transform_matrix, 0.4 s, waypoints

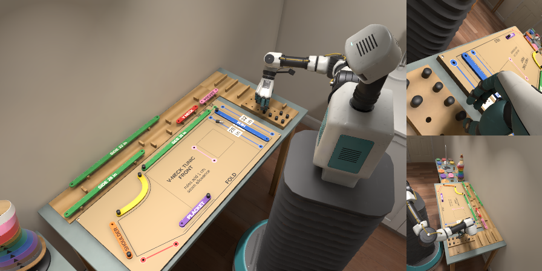R 305 -451 56, 0 4 -100, 1 100 4, 21, tips 15 29 124, 23 65 126, 6 65 126, -10 40 66, -21 39 59. Base. Camera 191 840 1248, 21 -63 -75, -95 -32 0
matrix: -1.000 0.010 -0.004 0.305 0.010 0.999 0.042 -0.451 0.004 0.042 -0.999 0.056; gripper: 0.021; thumb: 0.015 0.029 0.124; index: 0.023 0.065 0.126; middle: 0.006 0.065 0.126; ring: -0.010 0.040 0.066; little: -0.021 0.039 0.059
base: 0.000 0.000 0.000

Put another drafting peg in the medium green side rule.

matrix: -1.000 0.010 0.001 0.304 0.010 0.999 0.041 -0.451 -0.001 0.041 -0.999 0.026; thumb: 0.015 0.030 0.124
